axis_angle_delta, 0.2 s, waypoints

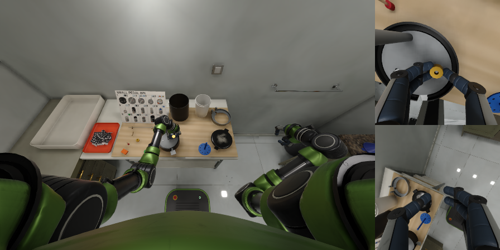R 404 -499 1216, 32 -15 -94, -87 -45 -22, 24, tips 0 -21 145, 12 20 146, -12 20 146. L 556 108 922, -1 7 -100, 19 -98 -7, 17, tips 0 18 145, 12 -16 146, -12 -17 146. Base. Head 0 58. Camera 102 -2 1822, 53 0 -85, 0 -100 0

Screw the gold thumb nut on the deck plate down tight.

right position: 0.0 0.0 0.0; rotation: -1.00 0.06 -0.03 0.1; gripper: 2.5; thumb: 0.0 0.0 0.0; index: 0.0 0.0 0.0; middle: 0.0 0.0 0.0
left position: 0.1 -0.1 0.1; rotation: -0.03 0.02 -1.00 38.0; gripper: 0.1; thumb: 0.0 -3.0 -1.6; index: 0.0 2.1 -1.0; middle: 0.0 2.3 -1.1
base: 0.0 0.0 0.0
